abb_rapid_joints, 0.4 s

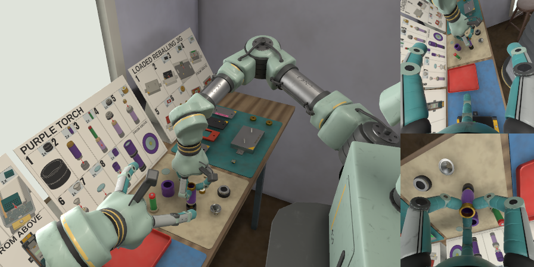R joints 108 46 -115 115 -109 88 -165, 447 -225 77, 0 0 -100, 90 43 0, 22, tips 0 -19 131, 17 9 131, -16 10 131. L joints 72 32 -41 110 -104 97 -133, 450 22 282, -3 -80 -60, -100 0 5, 142, tips 0 82 147, 71 -41 147, -71 -41 147. Torso joints 313. Camera 233 420 794, 22 -76 -61, -96 -27 -1
T_ROB_R: MoveAbsJ [107.9,45.5,-114.6,115.1,-109.4,88.4,-165.2], vmax, fine, tool0;
T_ROB_R: g_MoveTo 21.9;
T_ROB_R: Set_thumb [0.0,-18.7,131.0];
T_ROB_R: Set_index [16.9,9.0,131.2];
T_ROB_R: Set_middle [-16.4,9.8,131.3];
T_ROB_L: MoveAbsJ [72.5,32.4,-40.5,109.7,-104.3,97.3,-132.7], vmax, fine, tool0;
T_ROB_L: g_MoveTo 142.1;
T_ROB_L: Set_thumb [0.0,82.0,146.6];
T_ROB_L: Set_index [71.1,-41.0,146.5];
T_ROB_L: Set_middle [-71.1,-41.0,146.5];
Set_torso [312.8];

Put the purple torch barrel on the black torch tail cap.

T_ROB_R: MoveAbsJ [107.6,43.9,-115.2,113.7,-109.1,89.3,-165.7], vmax, fine, tool0;
T_ROB_R: g_MoveTo 6.9;
T_ROB_R: Set_thumb [0.0,-3.7,120.0];
T_ROB_R: Set_index [-5.5,-0.4,114.1];
T_ROB_R: Set_middle [2.3,-4.9,114.9];
